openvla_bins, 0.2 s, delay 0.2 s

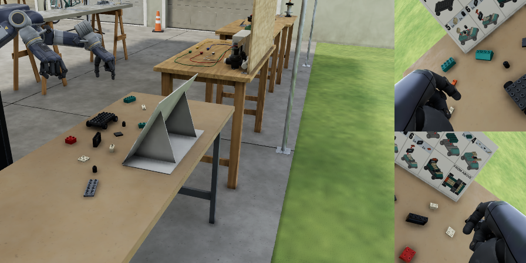R -548 -201 1436, -4 91 40, 92 19 -35, 33, tips 16 12 113, 16 77 109, 6 43 74, -10 40 67, -21 39 60. L -438 -266 1791, -4 91 41, -94 -18 31, 48, tips 15 -3 125, 15 -88 126, 6 -43 74, -10 -40 65, -21 -39 59. Base. Camera 684, 4 -92 -40

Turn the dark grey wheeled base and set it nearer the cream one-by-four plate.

128 128 128 128 128 128 67 128 128 128 128 128 128 128 128 128 128 128 127 128 128 128 131 168 110 130 124 126 139 128 128 128 128 128 128 128 128 128 128 128 128 128 128 128 128 128 128
